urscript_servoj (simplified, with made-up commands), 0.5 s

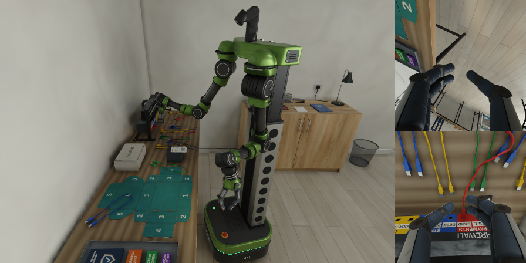R joints 37 23 82 -34 -83 -115, 502 -604 914, 7 -2 -100, 21 98 0, 22, tips 0 -20 146, 12 19 146, -12 19 147. L joints 33 -23 128 -28 -111 -35, 281 427 891, 33 34 -88, -94 6 -33, 22, tips 0 20 146, 12 -19 147, -12 -19 147. Torso joints 676. Base. Camera 593 1140 1706, -20 -86 -46, -97 23 -1
right: servoj([0.6395, 0.3995, 1.4238, -0.5979, -1.4494, -2.0141])
right: rq_move(210)
right: set_thumb([0.000, -0.020, 0.146])
right: set_index([0.012, 0.019, 0.146])
right: set_middle([-0.012, 0.019, 0.147])
left: servoj([0.5746, -0.4021, 2.2370, -0.4952, -1.9335, -0.6055])
left: rq_move(210)
left: set_thumb([0.000, 0.020, 0.146])
left: set_index([0.012, -0.019, 0.147])
left: set_middle([-0.012, -0.019, 0.147])
set_torso([0.676])
set_base([0.000, 0.000, 0.0000])

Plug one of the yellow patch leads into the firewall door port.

right: servoj([0.6335, 0.3965, 1.4322, -0.6011, -1.4562, -2.0123])
right: rq_move(211)
right: set_thumb([0.000, -0.021, 0.146])
left: servoj([0.5843, -0.3963, 2.2298, -0.4943, -1.9294, -0.6138])
left: rq_move(211)
set_base([-0.006, -0.032, -0.0002])
